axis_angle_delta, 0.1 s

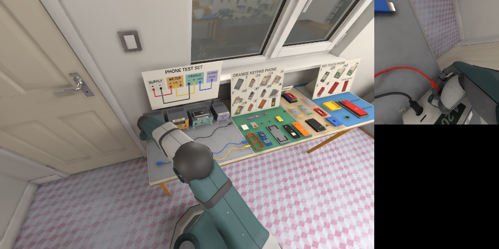R 142 693 24, 61 19 -77, -76 43 -49, 1, tips 19 35 106, 20 57 108, 6 45 63. Base. Head 46 52. Camera -9 226 696, 43 44 -79, 72 -70 0

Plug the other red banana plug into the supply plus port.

position: 0.5 0.7 0.1; rotation: 0.65 0.72 -0.25 0.3; gripper: 0.0; thumb: 0.0 1.7 -0.9; index: 0.2 -1.5 -1.0; middle: 0.0 0.0 0.0
base: 0.0 0.0 0.0
